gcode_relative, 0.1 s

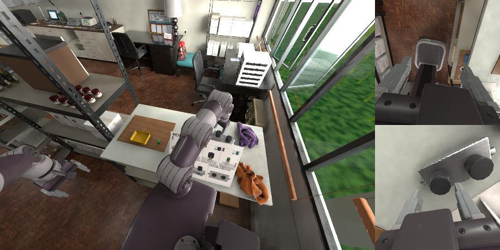R -55 -673 121, 1 1 -100, -89 46 0, 62. L 459 -34 313, 0 0 -100, 0 -100 0, 94. Base. Head -69 52. Camera -32 -74 874, 22 -58 -79, -93 -36 0

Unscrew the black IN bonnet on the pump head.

T1 G91 G1 X0.1 Y1.0 Z-7.0
